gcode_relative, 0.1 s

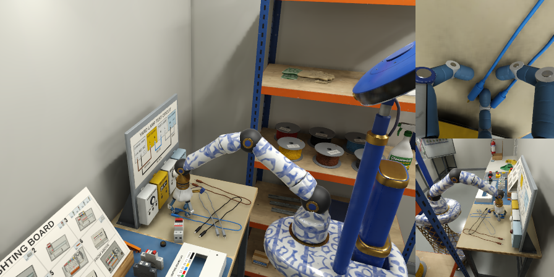R 623 3 0, 1 1 -100, -2 100 1, 34, tips 0 -25 132, 22 13 133, -22 13 133. Base. Camera 119 1094 1013, 30 -84 -46, -94 -34 1

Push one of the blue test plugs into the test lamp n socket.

G91 G1 X1.3 Y0.8 Z0.0 A0.0 B0.3 C-0.7 S34.2
